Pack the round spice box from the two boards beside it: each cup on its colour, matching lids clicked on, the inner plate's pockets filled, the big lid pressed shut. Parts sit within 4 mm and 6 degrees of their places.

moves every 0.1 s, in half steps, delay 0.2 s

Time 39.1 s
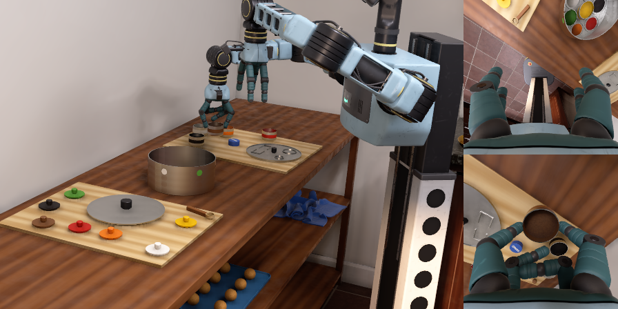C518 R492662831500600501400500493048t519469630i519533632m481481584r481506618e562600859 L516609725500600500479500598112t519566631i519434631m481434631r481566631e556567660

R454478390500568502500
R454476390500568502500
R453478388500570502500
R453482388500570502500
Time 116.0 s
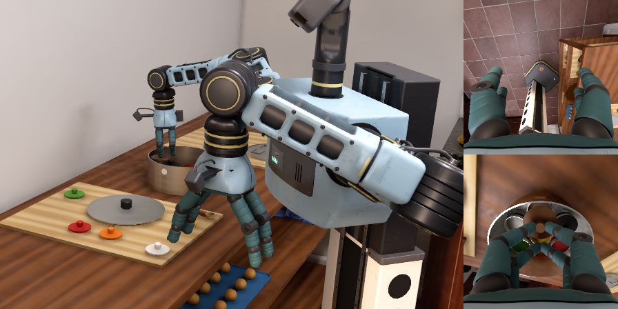C518 R459668759510599500493500600009t518487630i519512630m481505627r481495628e514593718 L499609483500600500413500549112t519566631i519434631m481434631r481566631e568584473

R504522499
R500512498
R498506498501500504500
R498504498499500508500
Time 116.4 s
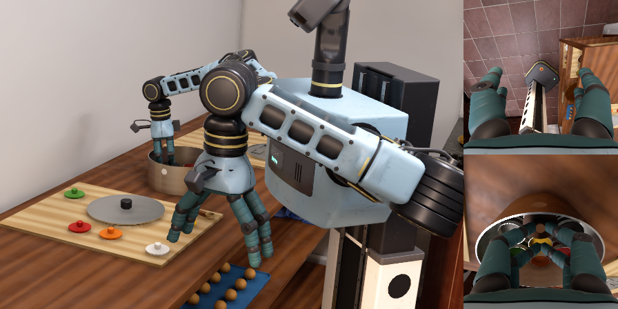C518 R458675759514599501493500600009t518487630i519512630m481505627r481495628e510595718 L499609483500600500413500549112t519566631i519434631m481434631r481566631e568584473

R502504500498500516500
R506506501499500520500
R510510501499500522500
R508514499
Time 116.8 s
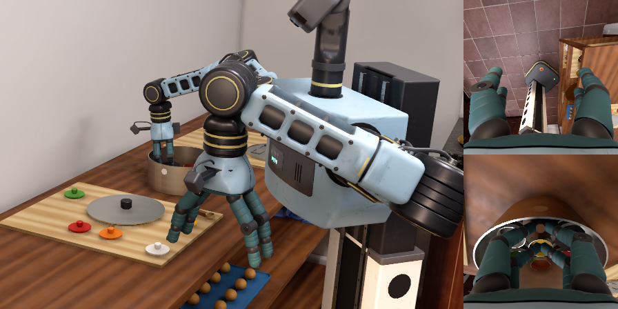C518 R458676759510599501493500600009t518487630i519512630m481505627r481495628e511595718 L499609483500600500413500549112t519566631i519434631m481434631r481566631e568584473

R506516499
R504514497
R502514500t500516493i499473484m500481488r500519488
hold
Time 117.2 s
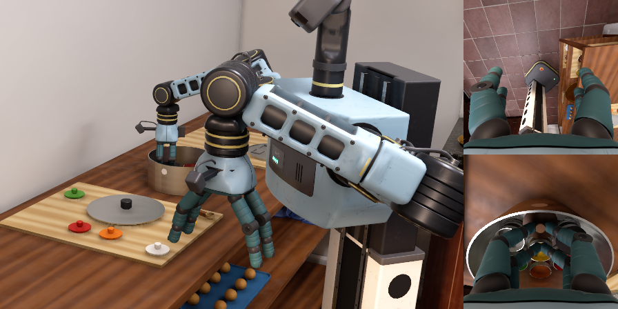C518 R458677759500600501493499600009t518487629i519512630m481505627r481495628e516594718 L499609483500600500413500549112t519566631i519434631m481434631r481566631e568584473

Ri499471484m500480488r500520488
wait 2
R502506500t500509496i500485493m500489494r500511494
R502500500t500501500i500501500m500501500r500500499
R502498500t500498500i500502500m500502500r500498500
R502494502t500496500i500504500m500504500r500496500
